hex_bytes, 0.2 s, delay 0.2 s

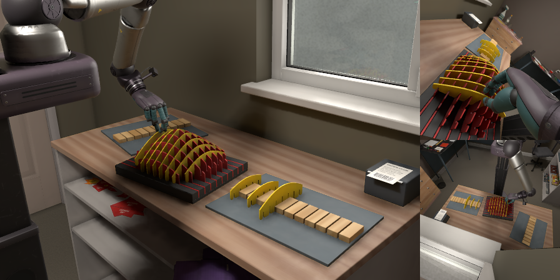R -182 491 1363, 13 99 -9, 71 -16 -69, 8, tips 15 35 125, 24 57 126, 6 59 125, -10 43 56, -22 41 51. Base. Camera 632, -1 37 93, 100 4 0

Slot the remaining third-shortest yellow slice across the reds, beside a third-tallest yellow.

8027B584D7FB7EF7A3E728008008008017F28028008008008008097ED7FD7FB829800800800
